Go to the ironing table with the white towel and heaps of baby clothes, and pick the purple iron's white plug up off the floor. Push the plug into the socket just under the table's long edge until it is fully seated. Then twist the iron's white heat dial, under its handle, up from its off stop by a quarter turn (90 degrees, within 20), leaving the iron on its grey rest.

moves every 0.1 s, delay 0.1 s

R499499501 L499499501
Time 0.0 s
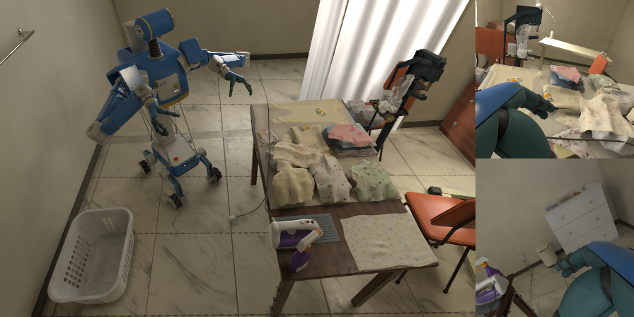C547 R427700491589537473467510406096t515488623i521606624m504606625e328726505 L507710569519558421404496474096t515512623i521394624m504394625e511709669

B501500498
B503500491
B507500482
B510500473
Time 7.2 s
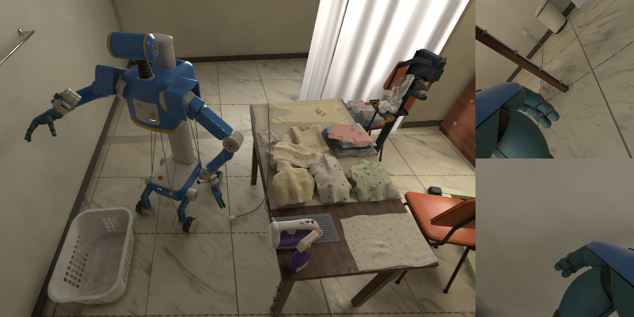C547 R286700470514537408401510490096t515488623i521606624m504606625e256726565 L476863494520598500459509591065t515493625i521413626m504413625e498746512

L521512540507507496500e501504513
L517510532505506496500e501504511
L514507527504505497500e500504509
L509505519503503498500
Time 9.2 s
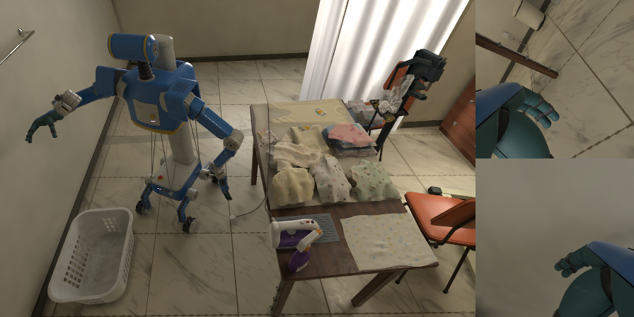C547 R286703469514537408401510490096t515488623i521606624m504606625e256728565 L487872514527596508471501596065t515493625i521413626m504413625e498750519

R500522502e500523501 L500522501e500523500
R500526502e501526502 L500526500e498526501
R500526501e501526502 L500527500e497526501
R501524501e501524501 L500524500e499524501
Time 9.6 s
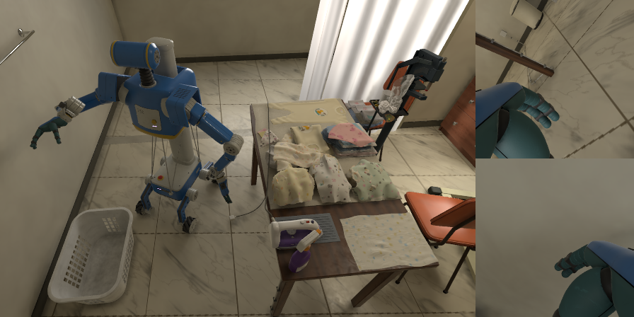C547 R286714470514537408401510490096t515488623i521606624m504606625e256740566 L487884514527596508471501596065t515493625i521413626m504413625e497762519

R501521501e500522500 L500521501e500522500
R500520501e500521500 L500520501e500521500
R500519501e500521500 L500520500e500521500
R500519501e500521500 L500520500e501521500
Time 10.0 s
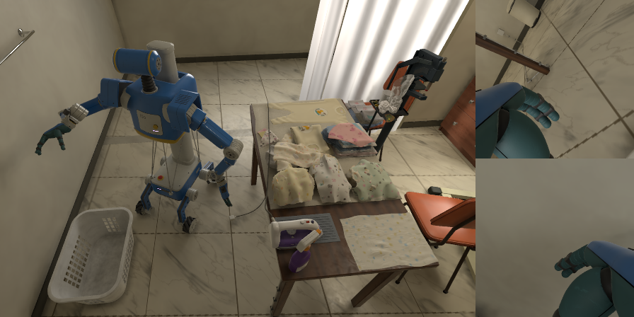C547 R286724469514537408401510490096t515488623i521606624m504606625e256749566 L487893514527596508471501596065t515493625i521413626m504413625e497771520

R500519501e500521500 L500520501e501521500
R500519501e500521500 L500520501e501521500
R500520501e500522500 L500521500e500522500
R500520501e500522500 L500520500e500521500
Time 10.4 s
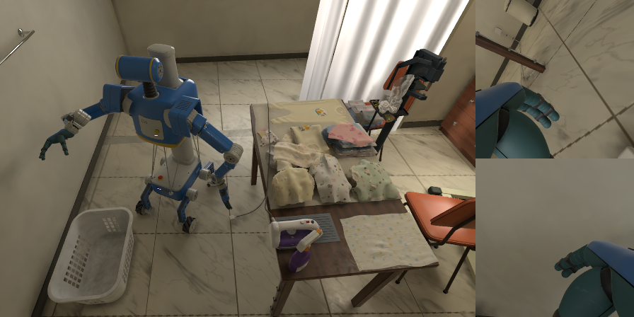C547 R286731469514537408401510490096t515488623i521606624m504606625e256755566 L487900514527596508471501596065t515493625i521413626m504413625e497778520

R500519501e500521500 L500519500e500520499
R500518501e500520500 L500518500e501520499
R500519501e500521500 L500520500e501521500
R500520501e500521500 L500521501e501522500
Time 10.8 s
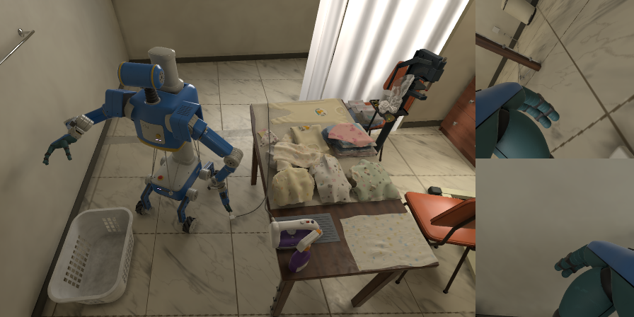C547 R286741469514537408401510490096t515488623i521606624m504606625e256766565 L487910514527596508471501596065t515493625i521413626m504413625e498789520

R500522501e500523500 L500522501e500523500
R500522501e500523500 L500522500e500523500
R501523501e500524500 L500522500e500523500
R501521501e500523500 L500522500e500522500
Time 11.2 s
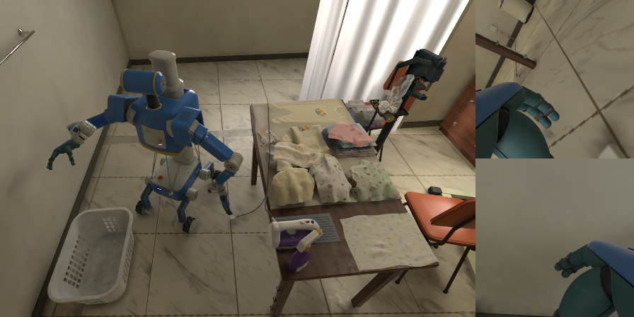C547 R286749469514537408401510490096t515488623i521606624m504606625e256773566 L487918514527596508471501596065t515493625i521413626m504413625e497796520

R500520501e500522500 L500521500e500521500
R500519501e500521500 L500519500e501521500
R500516501e499519498 L500516500e502518499
R500511501e499515497 L500512500e503514498
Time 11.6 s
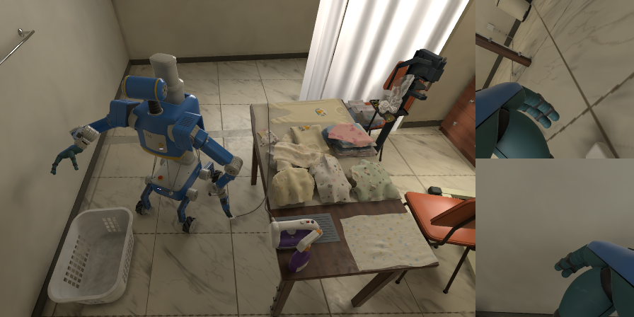C547 R286758469514537408401510490096t515488623i521606624m504606625e256784565 L487928514527596508471501596065t515493625i521413626m504413625e498807520

R500506501e499509498 L500507500e502509498
hold
hold
hold
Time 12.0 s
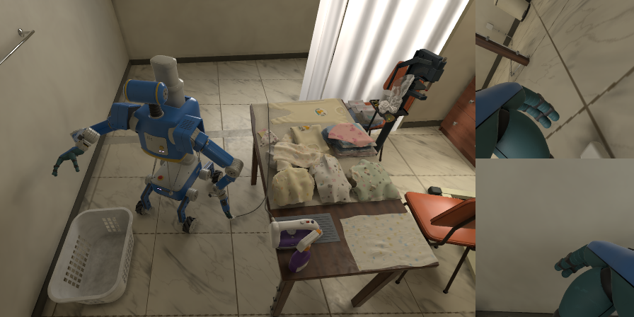C547 R286760469514537408401510490096t515488623i521606624m504606625e256786565 L487929514527596508471501596065t515493625i521413626m504413625e498809519

hold
hold
L501506501t500499500i500501500m500501500
L502513502t500494500i500503500m500502500
L504520503501499499500t500497500m500503500
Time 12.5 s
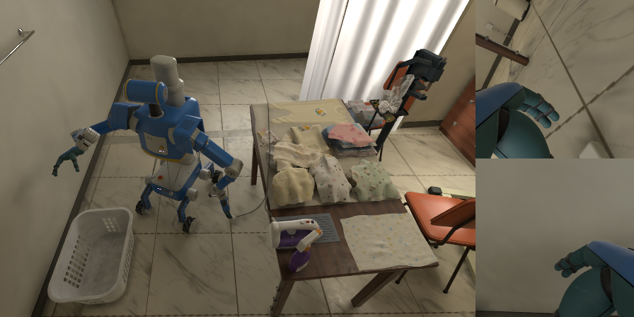C547 R286760469514537408401510490096t515488623i521606624m504606625e256786565 L487932514527596508471501596063t515492625i521414626m504414625e497811520

L505524503t500488500i500507500m500504500
L505525503t500499500i500502500
L505523503t500489499i500507500m500504500
L505520502t500502500i500501500
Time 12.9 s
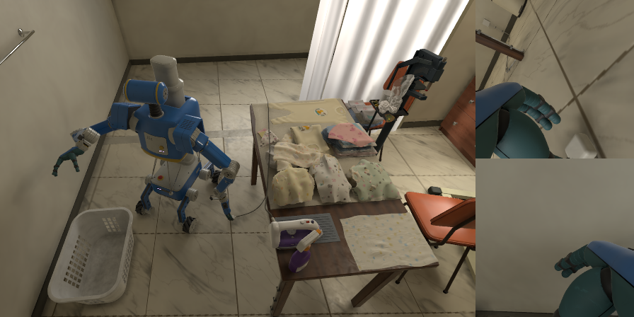C547 R286760469514537408401510490096t515488623i521606624m504606625e256786565 L489941515528596509470500596053t515485625i521419626m504417625e493816522

L505517502t500501500i500502500m500504500
L504515502t500503500
L504513502t500500499m500500499
L503510501t500499500m500501500
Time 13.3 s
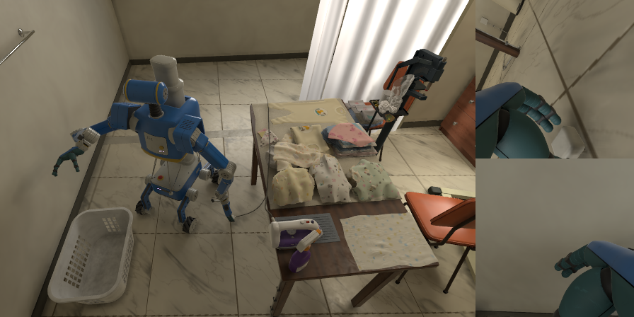C547 R286760469514537408401510490096t515488623i521606624m504606625e256786565 L491949516528596509470500595049t515485624i521421626m504421625e488822526

L502506501
hold
L500500500
hold
Lt500495500i500505500m500505500
hold
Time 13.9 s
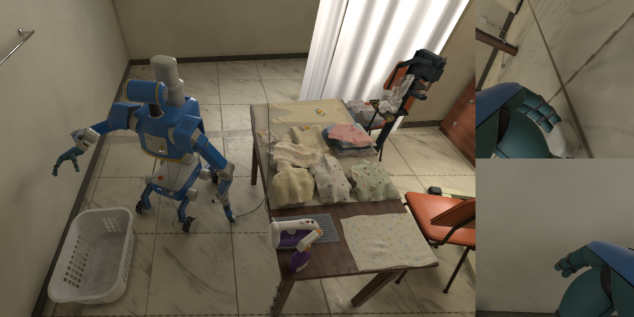C547 R286760469514537408401510490096t515488623i521606624m504606625e256786565 L492951516528596509470500595048t515484625i521421626m504422625e485824527

Li500506500m500505500
Lt500496500i500506500m500505500
Lt500496500i500506500m500505500
Lt500496500i500506500m500505500
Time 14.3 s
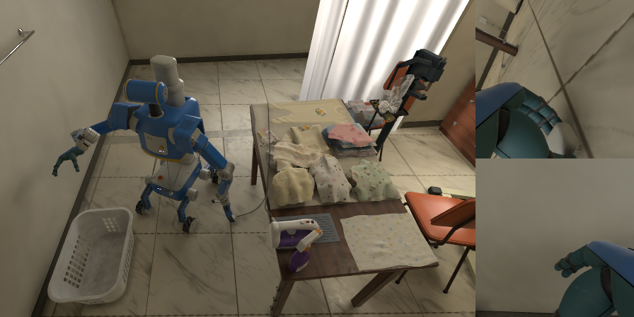C547 R286760469514537408401510490096t515488623i521606624m504606625e256786565 L492951516528596509470500595037t516479625i521428626m504428625e485824527

Lt500493498i500506498m500502499
Lt502475493i500516495m500507497
Lt504460484i499525490m500512495
Lt505456480i499528488m500514494
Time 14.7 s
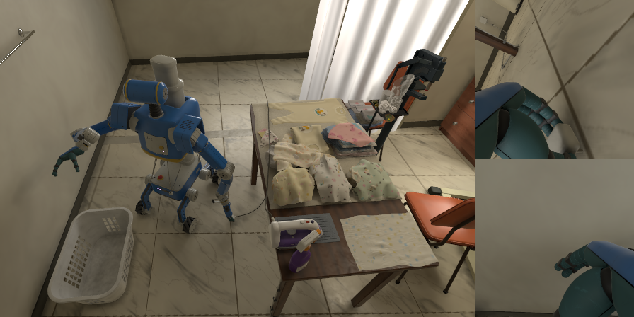C547 R286760469514537408401510490096t515488623i521606624m504606625e256786565 L491951516528596509470500595031t516477624i521431625m504430625e485824527

Li499530488m501516494
hold
hold
Lm501514495
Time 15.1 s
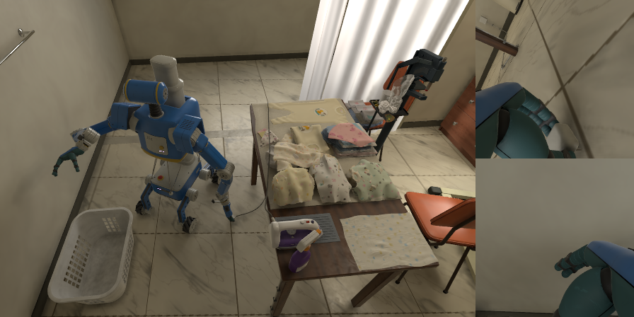C547 R286760469514537408401510490096t515488623i521606624m504606625e256786565 L491951516528596509470500595029t517476624i515431625m504432624e485824527

hold
hold
Lt501457480
L500498500e500500496
L499492500
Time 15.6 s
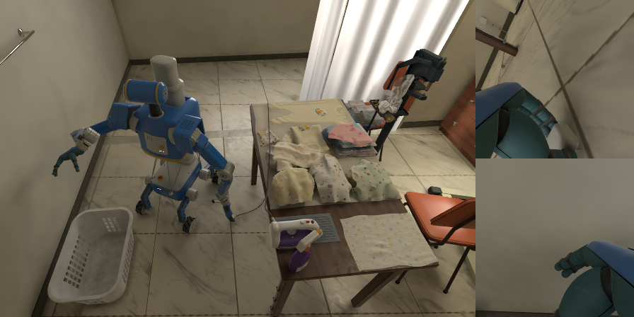C547 R286760469514537408401510490096t515488623i521606624m504606625e256786565 L492951516528596509470500596029t517475624i516431625m504432625e485824527

L498486499500500499500
L498480496500500498500
L499476493500501497500
L501472487500503494500
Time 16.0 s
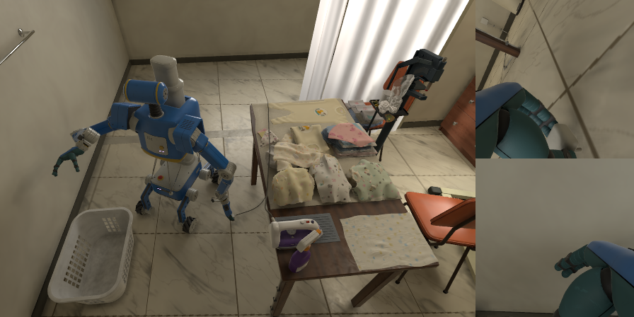C547 R286760469514537408401510490096t515488623i521606624m504606625e256786565 L491945516530595509471500596029t516475624i516431625m504432625e490819523

L502469483500504492500t501457480i504531487e513481483
L504466477500505489500e511481480
L507464473500506486500e510481480
L508463468499507484500i498529489m500516494e508483481
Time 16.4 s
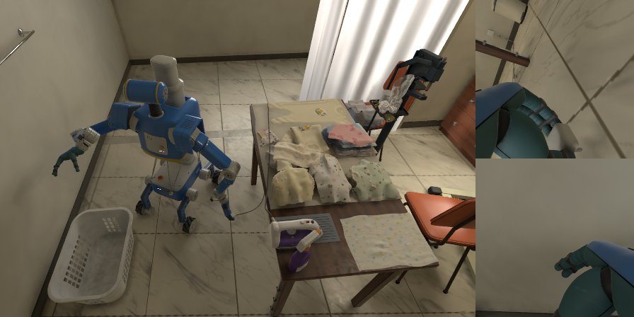C547 R286760469514537408401510490096t515488623i521606624m504606625e256786565 L492932508542590507477504597029t513475624i522432625m505430625e495812516

L510462465499507482500e506484480
L510462464500508481500
L511463464500508481500t507459481i504532487
L511463464500508481500
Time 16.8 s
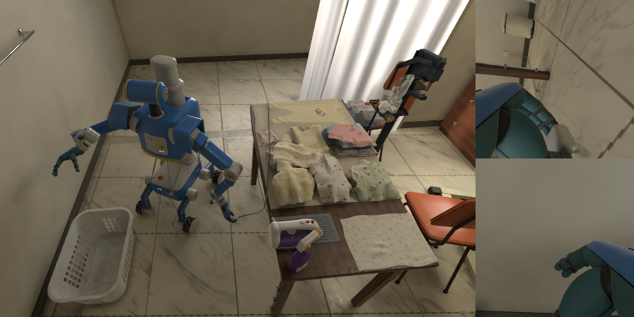C547 R286760469514537408401510490096t515488623i521606624m504606625e256786565 L497917493564577501489508599029t512475624i515431625m503430625e497805508

L511463464499508480500
L511463463500508480500
L511463463500507481500i501530488e499485481
L512462463501505481500
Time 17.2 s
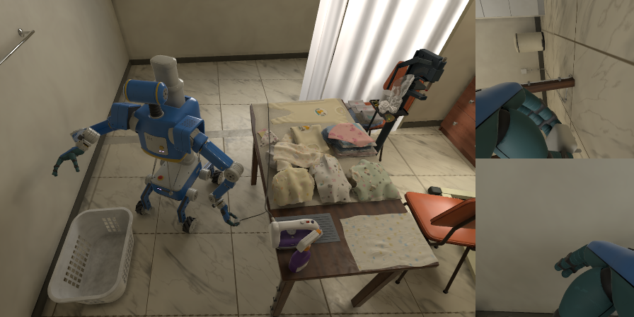C547 R286760469514537408401510490096t515488623i521606624m504606625e256786565 L502904480580560493501510599029t513475624i519431625m504430625e498800504

L511463464502503481500
L512463463503501481500
L512463462504499481500
L512463462505497481500
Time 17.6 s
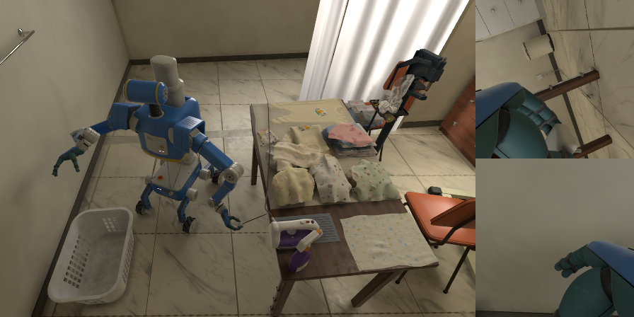C547 R286760469514537408401510490096t515488623i521606624m504606625e256786565 L507888465592537490508506599029t513475624i519431625m504430625e498794497

L512463463505496481500
L512463462506495480500
L512463462506495480500e491490482
L512464462506495481500e490491482
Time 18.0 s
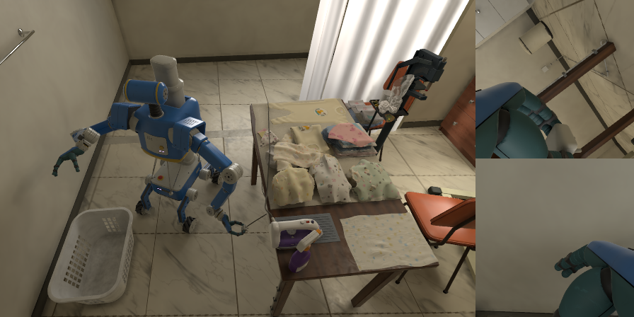C547 R286760469514537408401510490096t515488623i521606624m504606625e256786565 L512872449599511497503497600029t513475624i519431625m504430625e496789491

L513463462505495481500e490492484
L512466466505495482500t507458480m500517493
L511470470505496484500
L509475475504497487500
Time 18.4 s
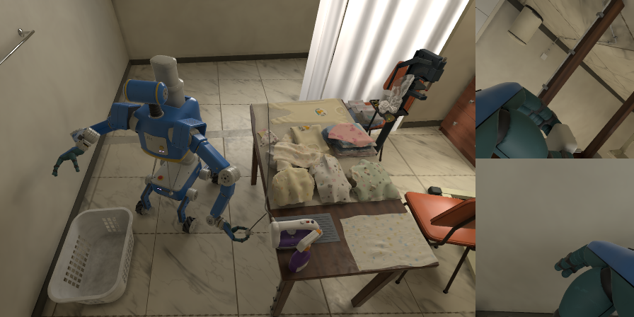C547 R286760469514537408401510490096t515488623i521606624m504606625e256786565 L517857434599485505494490599029t513475624i519431625m504430625e492786484

L507479480503497490500
L505484486502498493500
L503488491502499495500
L502493496t503458480i501531487m501515494
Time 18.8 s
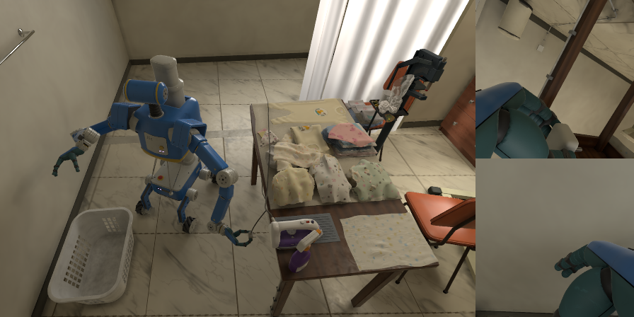C547 R286760469514537408401510490096t515488623i521606624m504606625e256786565 L520848425595469508487487598029t516475624i519431625m503431625e489785481

hold
hold
Li496527489
hold
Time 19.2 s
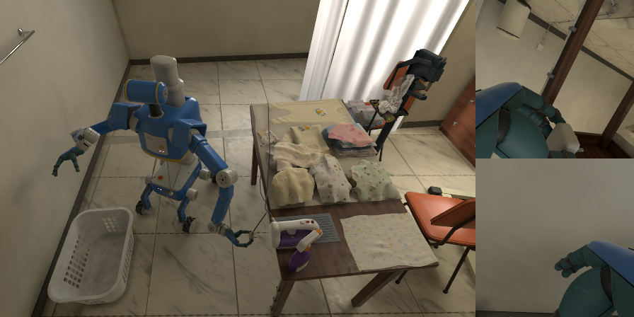C547 R286760469514537408401510490096t515488623i521606624m504606625e256786565 L521847424594468508487486598029t515476624i526433625m504431625e489785481

hold
hold
hold
Lt506456480
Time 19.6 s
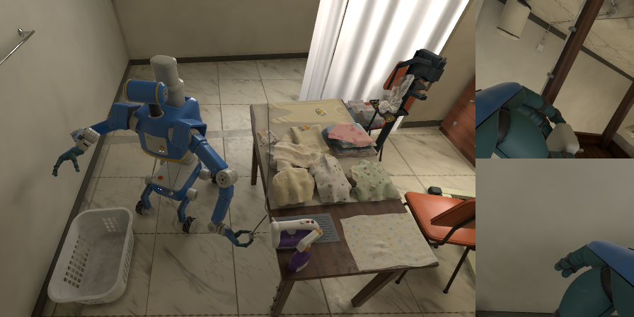C547 R286760469514537408401510490096t515488623i521606624m504606625e256786565 L521847424594468508487486598029t514476624i525433625m504431625e489785481

hold
hold
hold
hold
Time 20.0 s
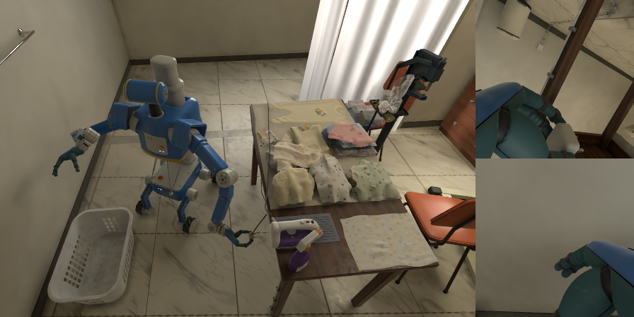C547 R286760469514537408401510490096t515488623i521606624m504606625e256786565 L521847424594468508487486598029t515476624i525433625m504431625e489785481

hold
hold
hold
Lt507456480i495527489m501516494
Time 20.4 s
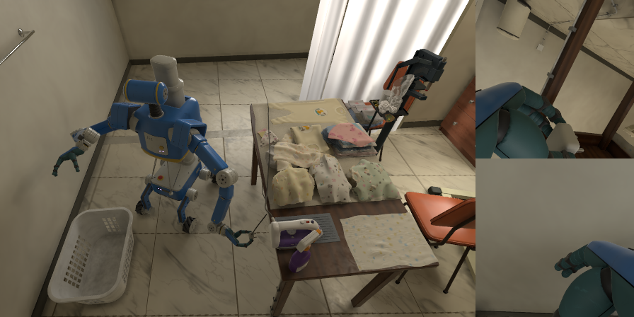C547 R286760469514537408401510490096t515488623i521606624m504606625e256786565 L521847424594468508487486598029t515476624i525433625m504431625e489785481

hold
hold
hold
hold
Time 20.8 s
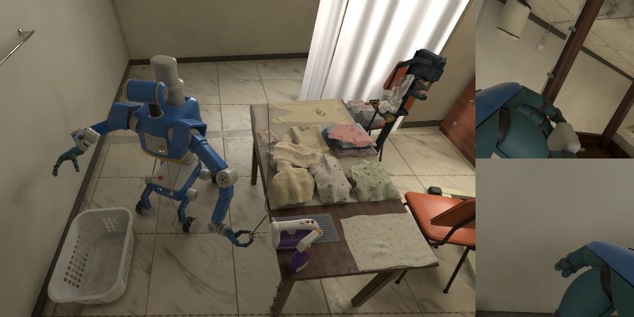C547 R286760469514537408401510490096t515488623i521606624m504606625e256786565 L521847424594468508487486598030t516477624i527433625m505431625e489785481

hold
hold
L499497501
R499497501 L499496501t507456479i493528488
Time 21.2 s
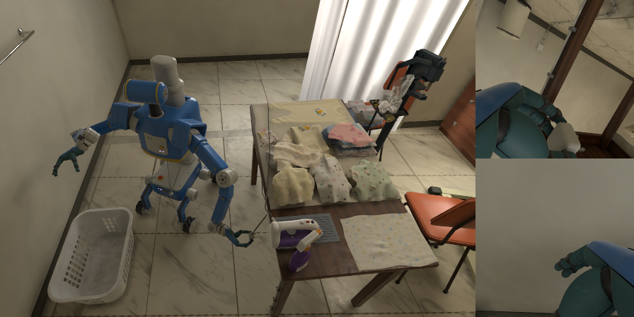C547 R286760469514537408401510490096t515488623i521606624m504606625e256786565 L521847424594468508487486598030t516477624i527433625m505431625e489785481

R499493501e500495500 L500492501e499494499
R500488501e500489500 L500487500e498489498
R500482502e500484500 L500481500e498484499
R500478502e500480500 L500478501e500480500
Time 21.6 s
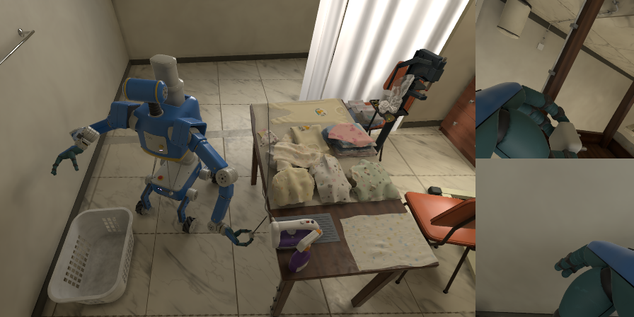C547 R286757469514537408401510490096t515488623i521606624m504606625e256784565 L520844424594468508487486598030t517477624i531435625m506431625e489782480

R500473501e500477498 L500473501e501476500
R500471501e500475497 L500470501t507455479i489528488e502474500
R499472501e500475498 L500470501e501474500
R499475501e500476500 L500474501e500477500
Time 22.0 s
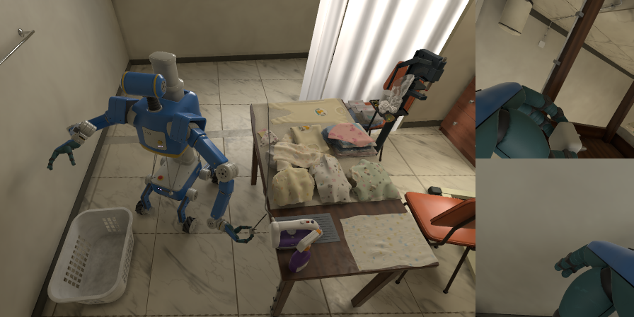C547 R286745470514537408401510490096t515488623i521606624m504606625e256772564 L521832424594468508487486598029t520477624i525433625m505432625e490770481

R500475501e500477500 L500475501e499478499
R500475501e500476499 L500475500e499477499
R500477501e500478500 L500476500e499479499
R499477501e500478500 L499476501e500479500
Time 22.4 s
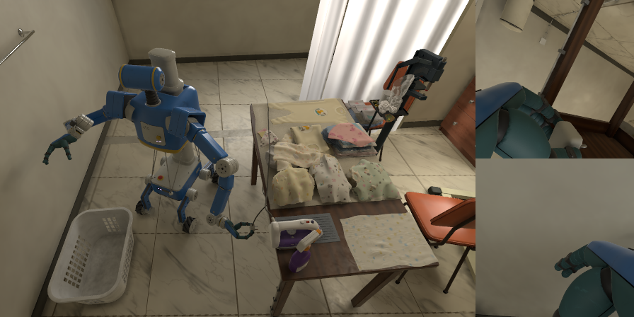C547 R286736469514537408401510490096t515488623i521606624m504606625e256763564 L521822424594468508487486598029t523476624i523432625m504434625e490760480

R499478501e500479501 L499477501t500456480m501512494e499480500
R500477502e500478500 L500476501e499478500
R500477502e500478500 L500475501e499478500
R500476501e500478499 L500475501t499456480i497530487e500478500
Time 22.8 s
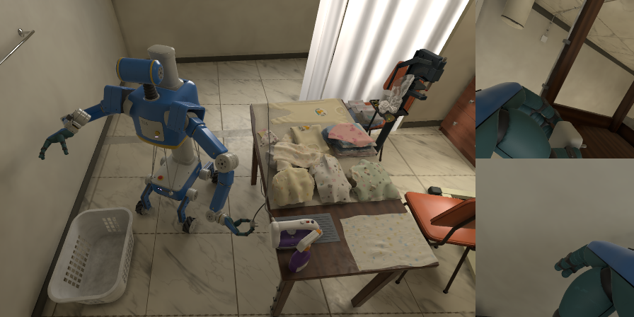C547 R286727470513537408401510490096t515488623i521606624m504606625e256754564 L521813425594468508487486598029t523476624i523432625m504434624e490751481

R499476501e500478499 L500475501e499478500
R499477501e500478500 L500476501t498456480e499479499
R499478501e500478501 L500477500t497457480i505529489m501511496e499480499
R500478501e500479500 L499477501t495457480e499480500
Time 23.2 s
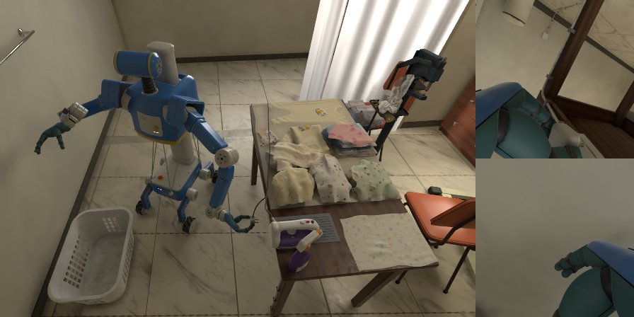C547 R286718469514537408401510490096t515488623i521606624m504606625e256745564 L521804424594468508487486598027t524475624i515432625m504435623e490742480

R500477501e500478500 L499476501e499479500
R500476502e500477500 L500475501e499478499
R499477502e500478500 L500477501t496458480i501531487e499479499
R499479502e500480501 L500479501e498482499
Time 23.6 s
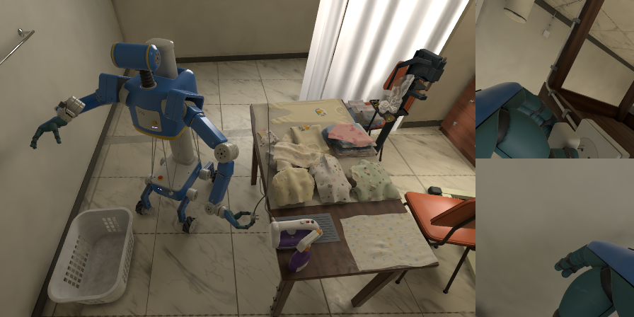C547 R286710470514537408401510490096t515488623i521606624m504606625e256738564 L521796425594468508487486598029t520475624i519431626m504433625e490736481

R500484501e501483503 L500483501e497486499
R500490501e501489503 L500489501e498491499
hold
hold
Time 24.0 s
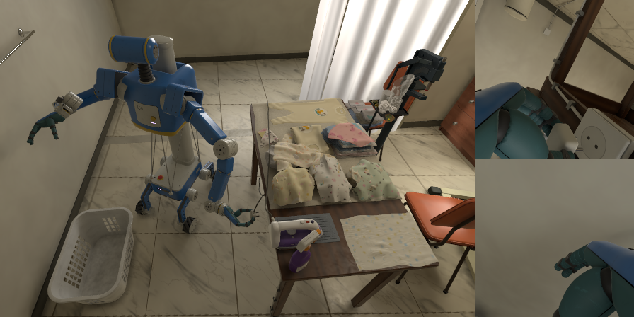C547 R286705469514537408401510489096t515488623i521606624m504606625e256731565 L521791425594468508487486598029t515475624i520431626m505431625e489729480

Lt503458481m500516494
hold
hold
hold
hold
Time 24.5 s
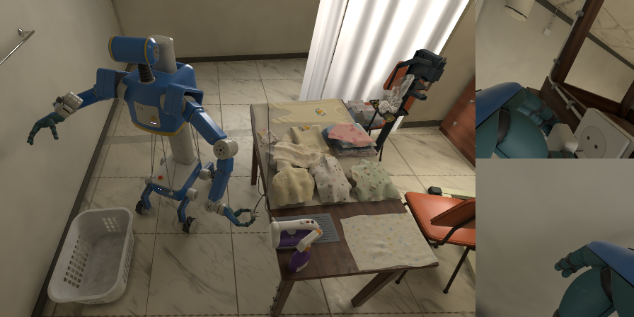C547 R286705469514537408401510490096t515488623i521606624m504606625e256731565 L521791425594468508487486598029t514475624i520431626m504431625e489729480

hold
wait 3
L505497499498501497500
L510497498495502495500
L514498498494503493500
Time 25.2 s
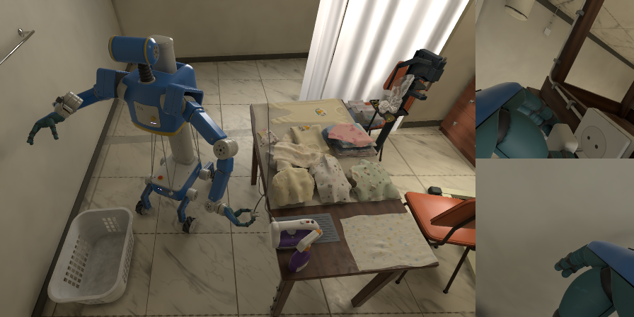C547 R286705469514537408401510490096t515488623i521606624m504606625e256731565 L521791424594467508487487598029t514475624i520431626m504431625e489729480

L515498498494504493500
L513497498495503494500
L510497499496502495500
L505497500
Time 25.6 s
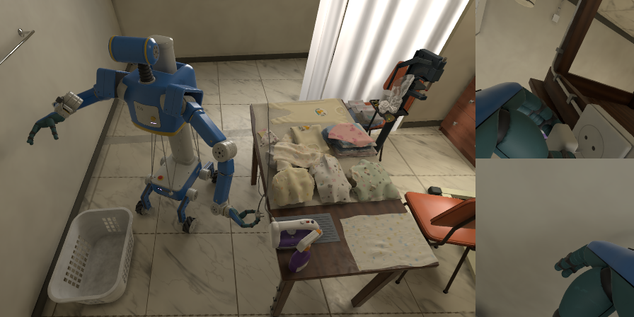C547 R286705469514537408401510490096t515488623i521606624m504606625e256731565 L527791423591458507491497600029t514475624i520431626m504431625e487735481

L502498501499501499500
hold
hold
hold
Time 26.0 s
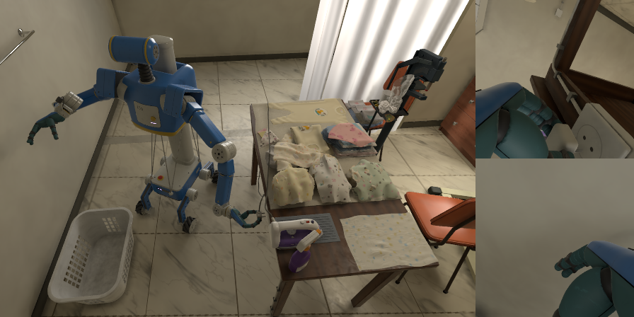C547 R286705469514537408401510490096t515488623i521606624m504606625e256731565 L528791423590457507492499600029t514475624i520431626m504431625e487736482

L500498502499499502500
L502499502499499503500
L504499502
L505498502500500501500
L505498502
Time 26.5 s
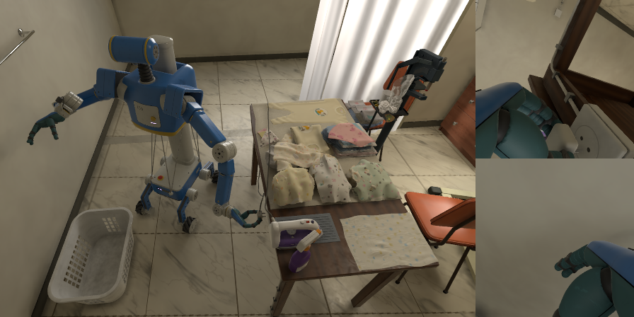C547 R286705469514537408401510490096t515488623i521606624m504606625e256731565 L529791423591459508491500600029t514475624i520431626m504431625e487735482

L505498502
L505498502
L505497501
L506497501t505458481
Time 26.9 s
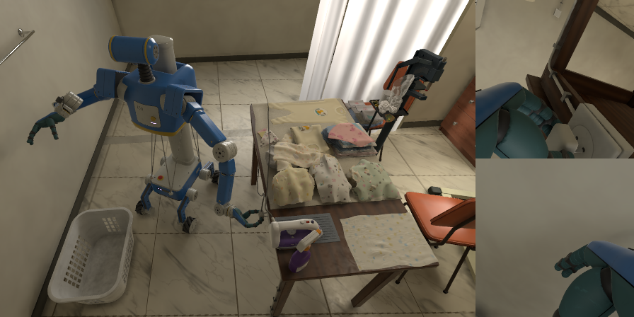C547 R286705469514537408401510490096t515488623i521606624m504606625e256731565 L531791424591460508491500600029t514475624i520431626m504431625e488735482

L507497502
L507497502
L508497503
L510497503
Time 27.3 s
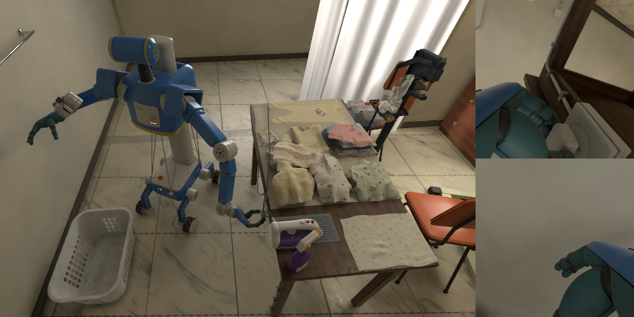C547 R286705469514537408401510490096t515488623i521606624m504606625e256731565 L533791423591460508491500600029t514475624i520431626m504431625e488735483

L512497503
L514496503
L513496503
L515495504
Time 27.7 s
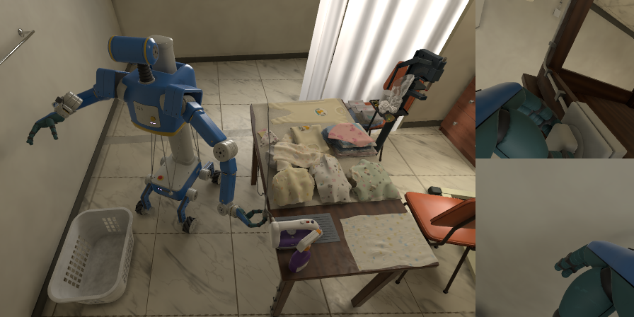C547 R286705469514537408401511490096t515488623i521606624m504606625e256731565 L535791424591460507492499600029t514475624i520432625m504431625e489735483

L516495504t506457481i500530488m500515495
L517495504
hold
Lt506456480i490527489
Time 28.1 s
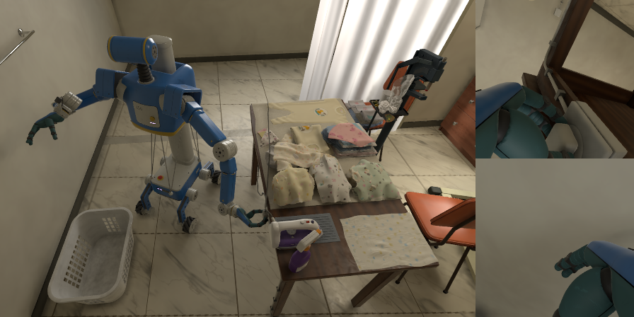C547 R285705470514537408401511490096t515488623i521606624m504606625e256731565 L536790423591460507492501600029t514477624i531434625m504432624e489736484

hold
L512498504
L506496503
L503497502i496529488
